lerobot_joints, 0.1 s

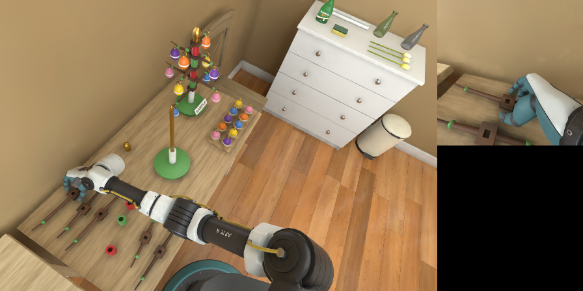R joints 42 13 49 36 -47 11, 677 -280 16, 17 51 -84, 95 -31 0, 32, tips 15 14 124, 15 79 125, 6 43 74, -10 40 66, -21 39 60. Torso joints 339. Base. Camera 223 -95 904, 0 -54 -84, -95 -25 16
{"j1.pos": 41.7, "j2.pos": 12.6, "j3.pos": 48.7, "j4.pos": 35.6, "j5.pos": -46.8, "j6.pos": 10.6, "grip.pos": 33, "thumb_x.pos": 15.3, "thumb_y.pos": 14.5, "thumb_z.pos": 124.3, "index_x.pos": 15.5, "index_y.pos": 78.9, "index_z.pos": 125.3, "middle_x.pos": 6.2, "middle_y.pos": 43.3, "middle_z.pos": 74.0, "ring_x.pos": -9.8, "ring_y.pos": 40.3, "ring_z.pos": 66.0, "little_x.pos": -21.5, "little_y.pos": 38.8, "little_z.pos": 59.5, "t1.pos": 338.6, "forward.pos": 0.0, "left.pos": 0.0, "turn_left.pos": 0.0}

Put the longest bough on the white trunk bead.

{"j1.pos": 41.6, "j2.pos": 12.6, "j3.pos": 48.8, "j4.pos": 35.7, "j5.pos": -46.8, "j6.pos": 10.6, "grip.pos": 26, "thumb_x.pos": 15.4, "thumb_y.pos": 19.5, "thumb_z.pos": 124.3, "index_x.pos": 15.5, "index_y.pos": 73.9, "index_z.pos": 125.3, "middle_x.pos": 6.2, "middle_y.pos": 43.3, "middle_z.pos": 73.7, "ring_x.pos": -9.9, "ring_y.pos": 40.2, "ring_z.pos": 66.1, "little_x.pos": -20.9, "little_y.pos": 39.5, "little_z.pos": 59.5, "t1.pos": 338.6, "forward.pos": -0.1, "left.pos": -0.1, "turn_left.pos": 0.0}
